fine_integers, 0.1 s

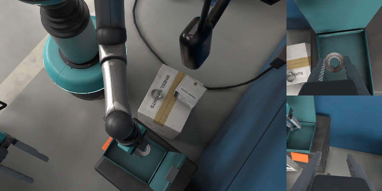R 484 -81 734, 47 56 -68, 77 -63 1, 52. L 460 202 583, 22 23 -95, 75 -66 1, 38. Camera 516 195 1473, -25 3 -97, 13 99 0
48373,-8147,73441,-23567,-11187,-10282,5232,46032,20155,58298,-27144,-12412,-4570,3783

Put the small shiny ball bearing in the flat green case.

48361,-8111,73433,-23554,-11188,-10280,5232,47656,20180,55310,-26719,-12638,-4732,3218
